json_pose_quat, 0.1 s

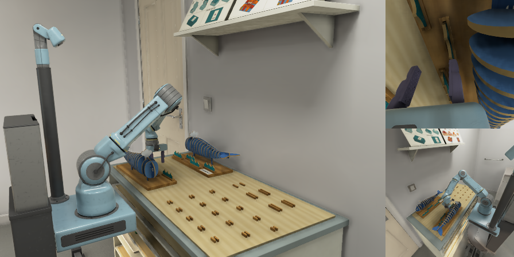R 414 268 888, -3 -10 -99, -100 -5 4, 50. Base. Camera -175 -1197 1362, 48 85 -19, 87 -50 -2
{"arm": {"position": [0.414, 0.268, 0.888], "rotation": [0.049, 0.726, -0.686, 0.024], "gripper": 0.050}, "base": [0.000, 0.000, 0.000]}

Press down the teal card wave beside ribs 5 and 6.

{"arm": {"position": [0.414, 0.268, 0.886]}}
